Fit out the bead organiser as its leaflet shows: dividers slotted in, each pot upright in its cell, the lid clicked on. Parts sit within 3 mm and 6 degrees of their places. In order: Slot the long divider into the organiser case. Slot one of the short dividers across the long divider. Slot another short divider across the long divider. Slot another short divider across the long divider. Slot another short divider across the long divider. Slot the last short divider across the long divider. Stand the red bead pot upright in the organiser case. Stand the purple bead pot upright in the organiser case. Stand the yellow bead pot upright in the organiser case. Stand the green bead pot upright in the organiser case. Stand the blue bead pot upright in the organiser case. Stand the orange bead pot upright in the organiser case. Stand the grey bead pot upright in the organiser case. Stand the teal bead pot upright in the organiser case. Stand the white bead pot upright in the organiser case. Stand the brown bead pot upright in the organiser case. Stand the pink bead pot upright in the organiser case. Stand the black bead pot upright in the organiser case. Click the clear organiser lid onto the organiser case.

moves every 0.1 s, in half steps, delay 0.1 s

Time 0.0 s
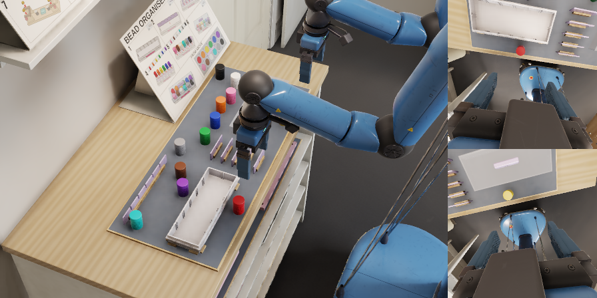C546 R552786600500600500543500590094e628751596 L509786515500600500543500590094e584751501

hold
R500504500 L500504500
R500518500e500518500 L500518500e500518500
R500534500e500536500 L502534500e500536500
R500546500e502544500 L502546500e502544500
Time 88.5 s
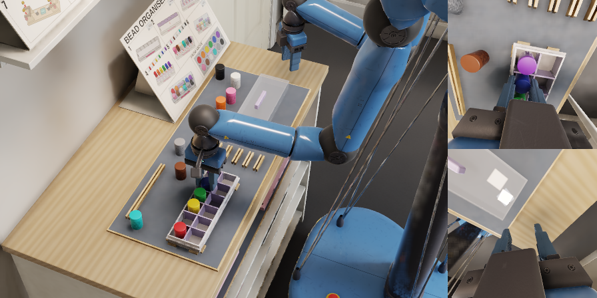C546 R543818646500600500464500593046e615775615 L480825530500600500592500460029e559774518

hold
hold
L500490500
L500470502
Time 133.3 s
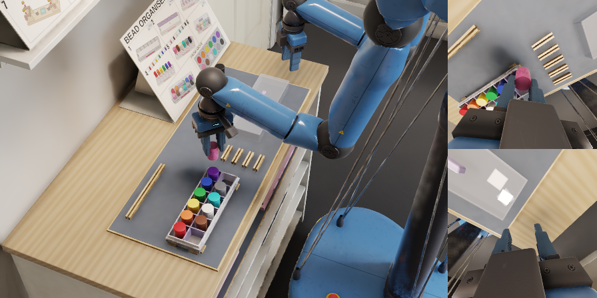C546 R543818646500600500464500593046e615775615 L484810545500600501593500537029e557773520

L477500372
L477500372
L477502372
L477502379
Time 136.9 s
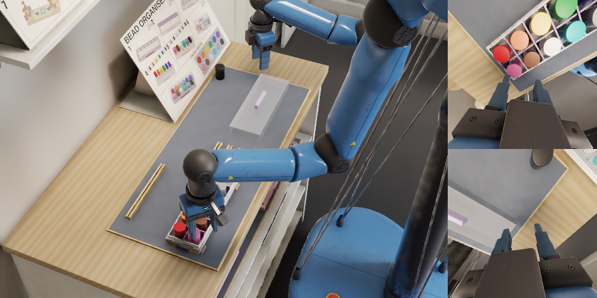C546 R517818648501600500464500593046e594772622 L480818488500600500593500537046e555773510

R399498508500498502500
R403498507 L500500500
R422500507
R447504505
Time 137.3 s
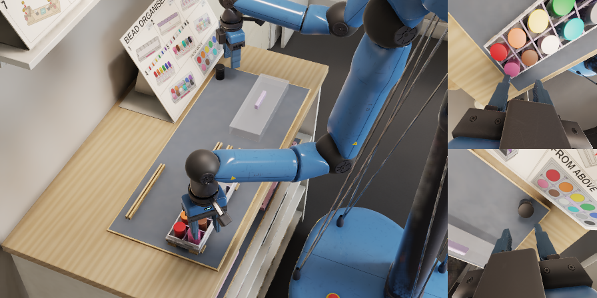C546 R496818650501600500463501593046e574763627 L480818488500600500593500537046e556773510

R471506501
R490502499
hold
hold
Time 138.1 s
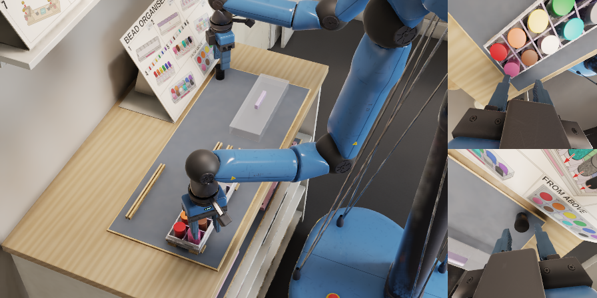C546 R490820650500600500463500593046e567759628 L480818488500600500593500537046e556773510

R502520500
R502520500
R502518499
R500510500
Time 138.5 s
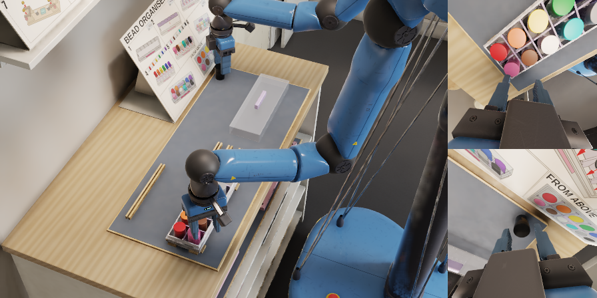C546 R491825650500600500463500593046e567759628 L480818488500600500593500537046e556773510

hold
R500498500
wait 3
R500500500500500500460
R500500500500500500460
R500500500500500500460
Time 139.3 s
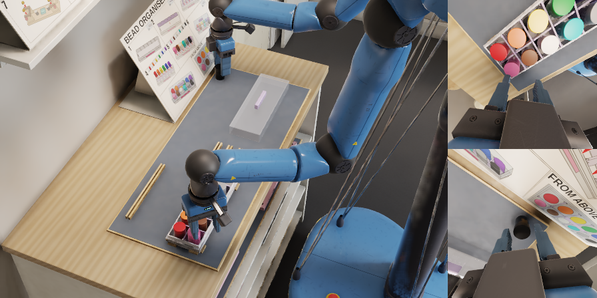C546 R491825650500600500463500593046e567759628 L480818488500600500593500537046e556773510

hold
R500498500
R500498500500500500464
hold
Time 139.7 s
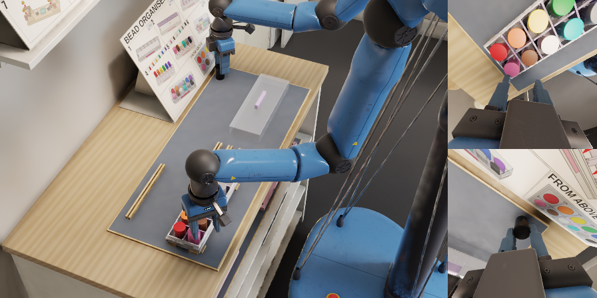C546 R491825650500600500463500593029e567759628 L480818488500600500593500537046e556773510

hold
R500488500
R500468500
R502450490
R502434474
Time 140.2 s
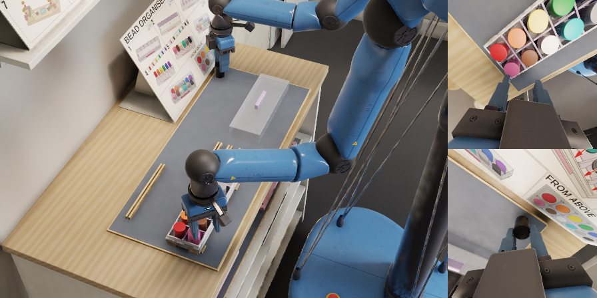C546 R491822650500600500463500593029e567759628 L480818488500600500593500537046e556773510

R504442445
R502466410
R504486386
R504496377
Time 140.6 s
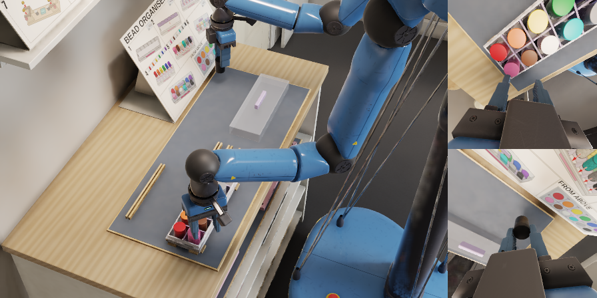C546 R491811641500600500463500593029e569761623 L480818488500600500593500537046e556773510

R504500377
R507500376
R506498378
R504498379
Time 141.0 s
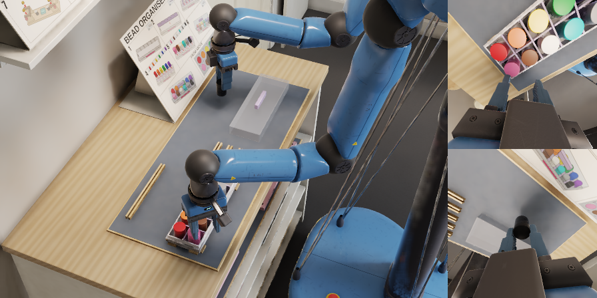C546 R492811611500600500463500593029e571763613 L480818488500600500593500537046e556773510

R504500377
R504500377
R504500379
R504498379
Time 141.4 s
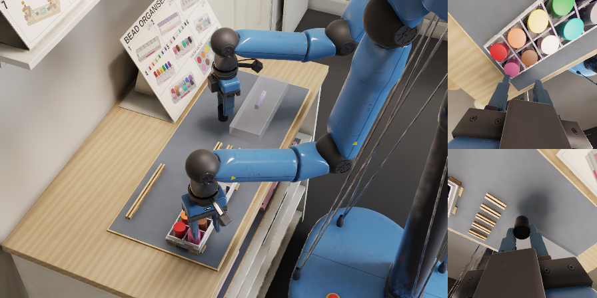C546 R493811584500600500463500593029e570761602 L480818488500600500593500537046e556773510

R504498379
R504498377
R505498384
R504500394
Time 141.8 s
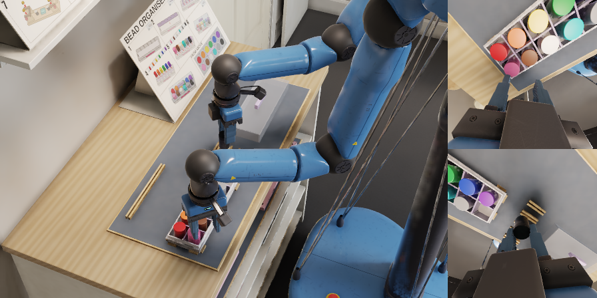C546 R494811557500600500463500593029e566756590 L480818488500600500593500537046e556773510

R503500414
R503502441
R502502468
R501500488
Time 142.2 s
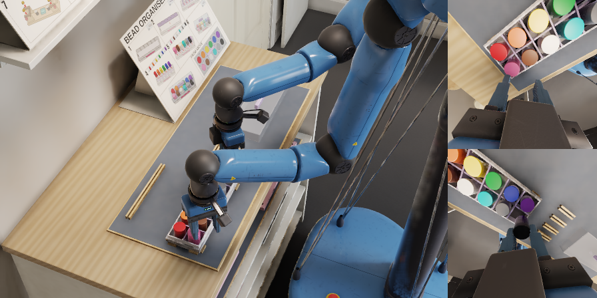C546 R495811538500600500463500593029e563748580 L480818488500600500593500537046e556773510

hold
hold
hold
R502512500
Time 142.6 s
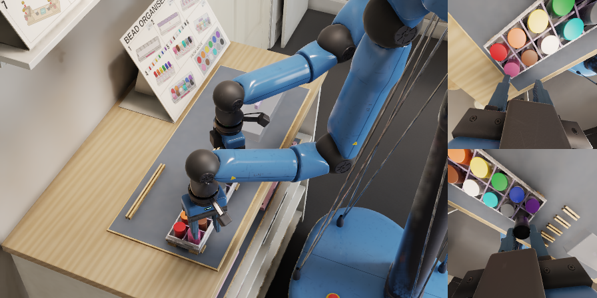C546 R495811536500600500463500593029e562748579 L480818488500600500593500537046e556773510

R501528502500502500500
R501538502
R500538500
R500534500
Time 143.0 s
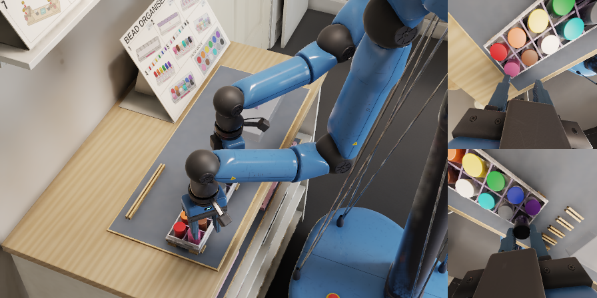C546 R495817536500600500464500593029e562747579 L480818488500600500593500537046e556773510

R500528500
R500522500
R500516500
R502508500
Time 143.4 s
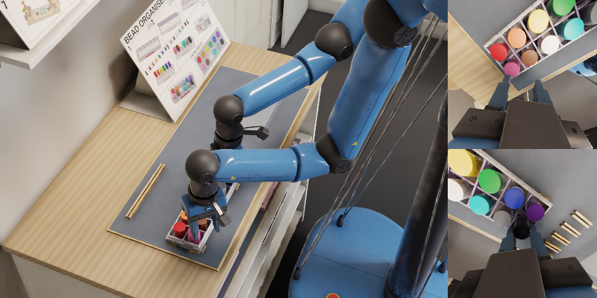C546 R495823536500600500464500593029e561746578 L480818488500600500593500537046e556773510

R502502500
hold
hold
R500500500500500500517
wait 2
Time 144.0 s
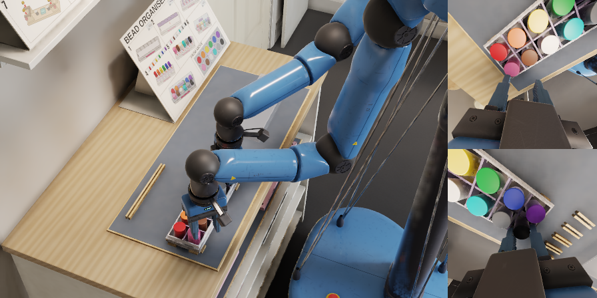C546 R495825536500600500464500593029e561746578 L480818488500600500593500537046e556773510

hold
hold
hold
R502488500 L504498509
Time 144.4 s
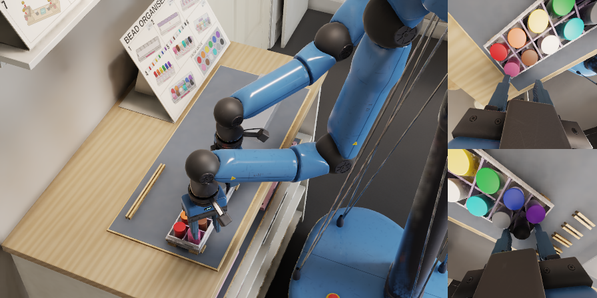C546 R495825536500600500464500593046e561746578 L480818488500600500593500537046e556773510

R501470502 L510496527500504500500
R509464523 L519496556500508500500
R525474556 L528498585500512500500
R540488588 L535498606500516500500
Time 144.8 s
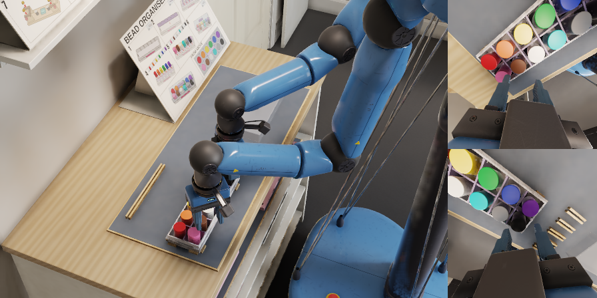C546 R497819540500600500464500593046e563749580 L483818496500600500594500533046e559774512

R547494609 L537498617502518500500
R551498616 L538498619502520500500
R553502618 L538500619500524500500
R551502618 L537500617502524500500
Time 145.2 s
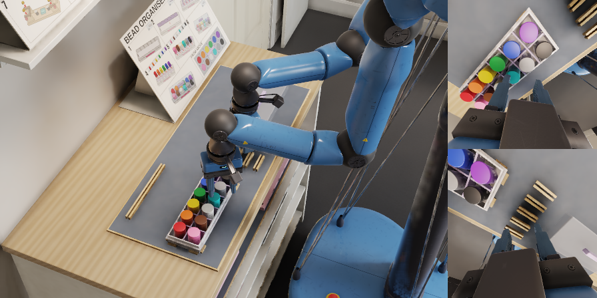C546 R507818563500600499464501593046e578764595 L491817522500600499598500519046e568775515

R551502616 L537500617502524500500
R551502616 L536500618502526499500
R553502618 L536500618502526499500
R551500618 L536500618502526500500
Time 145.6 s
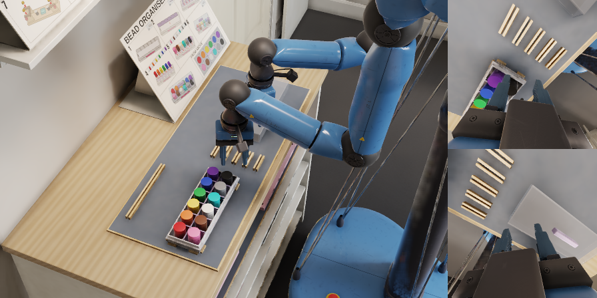C546 R517818585500600499464501593046e593771607 L498818544500600499600500502046e571775516

R551500618 L538500621502526500500
R551502618 L538498621502526499500
R553502618 L536498618502524499500
R553502618 L536500620502522500500
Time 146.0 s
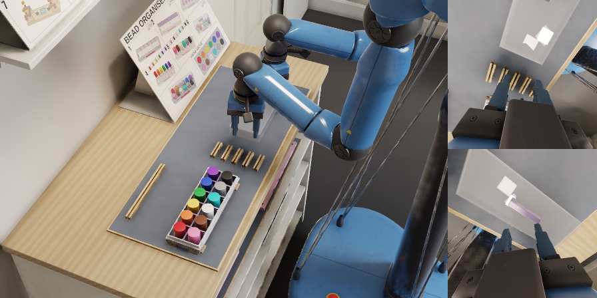C546 R528818611500600499464501593046e606774614 L507818570500600500598500482046e567774521

R551500618 L536500620500522500500
R550500620 L535498614500520498500
R552502620 L531498605502516499500
R550502614 L525498587502512500500
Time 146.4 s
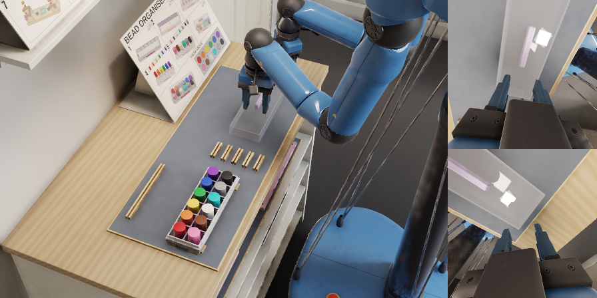C546 R540818640500600499464501593046e614775615 L516818599500600499594500465046e561772533

R546500604 L517498562502508500500
R536500585 L510498535
R526500560 L504498516
R515500537
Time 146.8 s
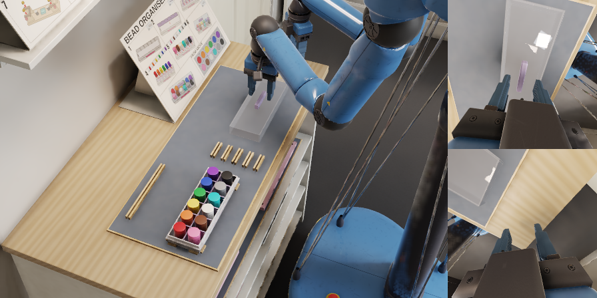C546 R548818659500600499464501593046e614775616 L519818610499600500592500461046e559770541

R506500516
hold
R500500500502500500500
hold
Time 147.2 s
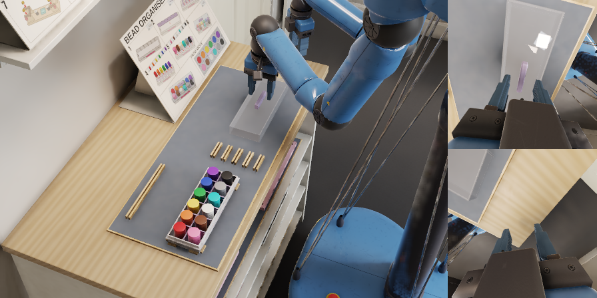C546 R550818663500600500464500593046e613775617 L519817611500600500592500461046e559769542

hold
L500510500
R500498500 L498518500
L500522500
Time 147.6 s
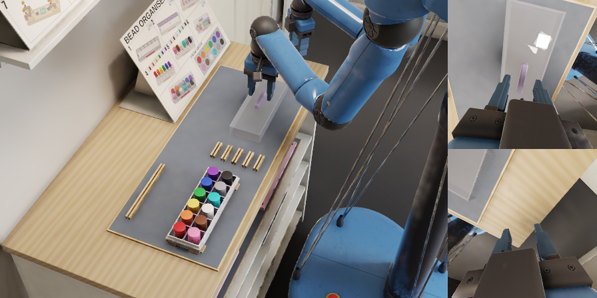C546 R550818663500600500464500593046e613775617 L519819611500600500592501461046e559770542

L500524500
L500522500
L500518500
L500510500500502500500
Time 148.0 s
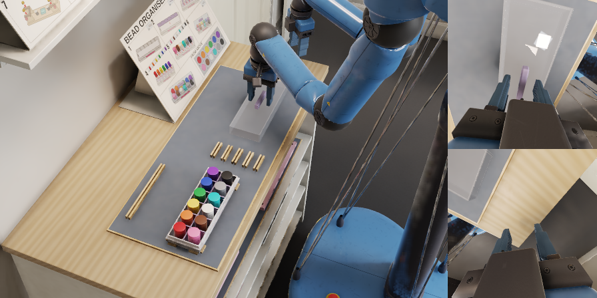C546 R550818663500600500464500593046e613775617 L519823611500600500592500461046e559770541

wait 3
L500498500500500500460
L500498500500500500460
L500500500500500500460
hold
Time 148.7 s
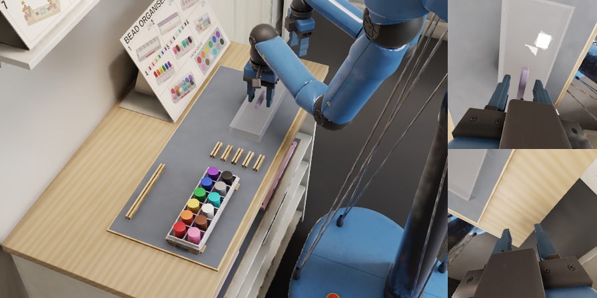C546 R550818663500600500464500593046e613775617 L519825611500600500592500460046e559770541

hold
L500498500500500500465
hold
hold
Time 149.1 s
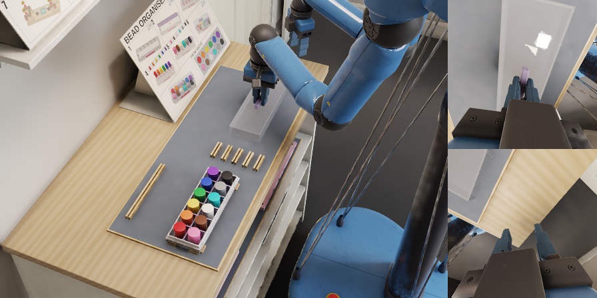C546 R550818663500600500464500593046e613775617 L519825611500600500592500460012e559770541

L500488500
L500466498
L494444484
L484428459
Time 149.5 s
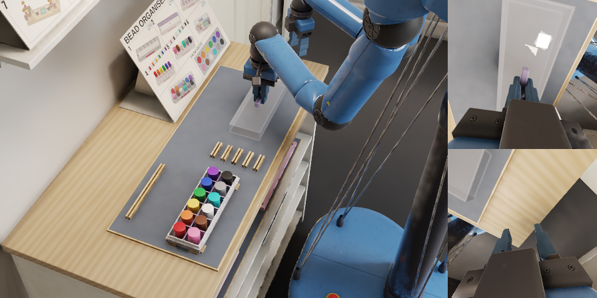C546 R550818663500600500464500593046e613775617 L519821611500600500592500460011e559770541

L471440427
L460470399
L453492383
L452498379
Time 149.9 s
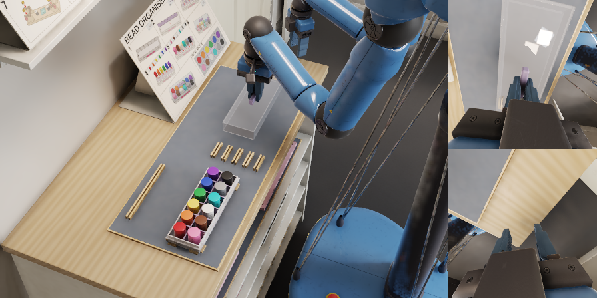C546 R550818664500600500464500593046e613775617 L513810596500600501592501460011e560772534

L452500379
L452500379
L452500379
L452500379
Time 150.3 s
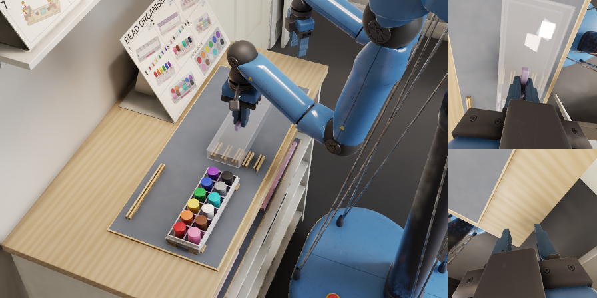C546 R550818663500600500464500593046e613775617 L503809573500600501592500460011e563774523

L450502378
L450502378
L450500378
L450500378501500502500
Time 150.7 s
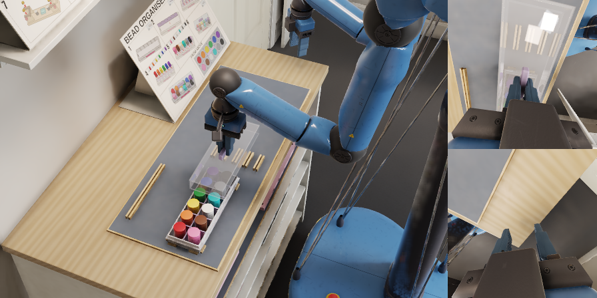C546 R550818663500600500464500593046e613775617 L492810543500600501592500460011e564774518

L452502387503500505500
L458504399502500507500
L469512426502500507500
L483524463503500505500
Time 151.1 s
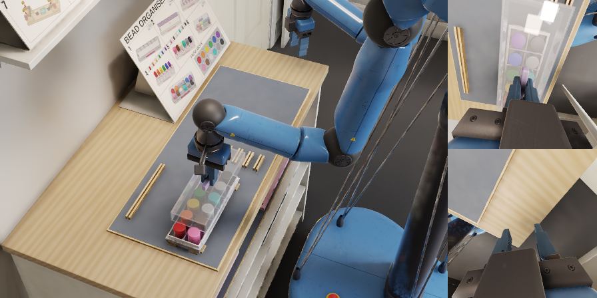C546 R550818663500600500464500593046e613775617 L481810519497600503591504460011e560774515

L495526488501500502500
L500514498
hold
hold
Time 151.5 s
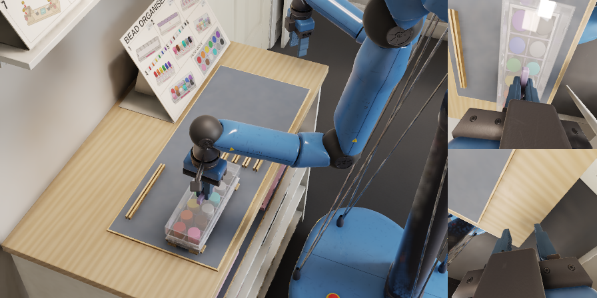C546 R550818663500600500464500593046e613775617 L479815514495600505591506460011e560774514

hold
L500506500
L500512500
L500510502
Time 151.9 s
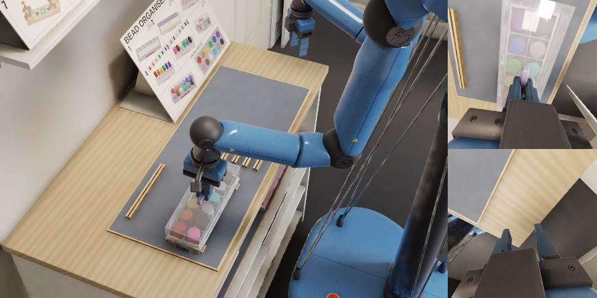C546 R550818663500600500464500593046e613775617 L479816514495600505591506460011e560774514

L499504504
L499504506497500497500
L497508503493500494500
L498510501493500494500
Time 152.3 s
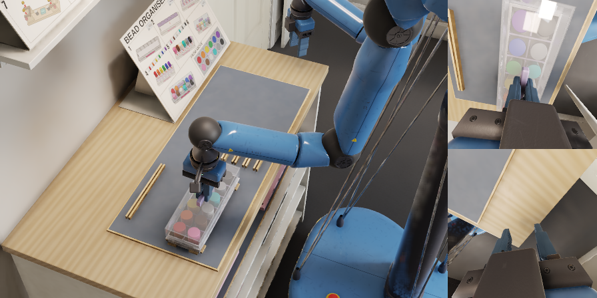C546 R550818663500600500464500593046e613775617 L479817515496600504591505460011e560774515

L500508500495500495500
L500506500
hold
hold
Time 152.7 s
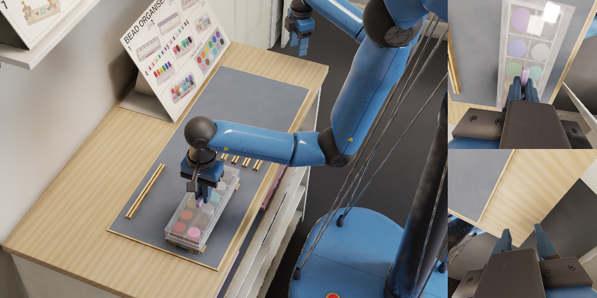C546 R550818663500600500464500593046e613775617 L479819515500600500592500460011e558773515

L500508500
R500500500 L500516500
L500524500
L500530500
